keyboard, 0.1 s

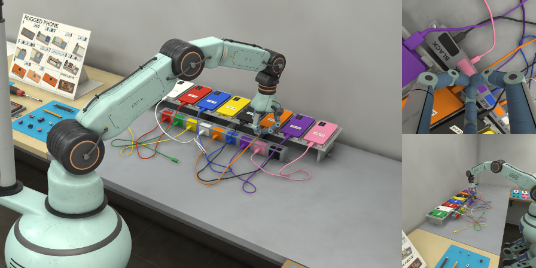R 203 934 1515, -7 99 -11, -99 -5 11, 1, tips 0 -7 133, 9 5 131, -5 7 133. Base. Camera 1019, 0 53 85, 100 0 0

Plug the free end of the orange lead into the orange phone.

> z8 thumb 0 -4 1 index 2 1 1 middle -4 2 2
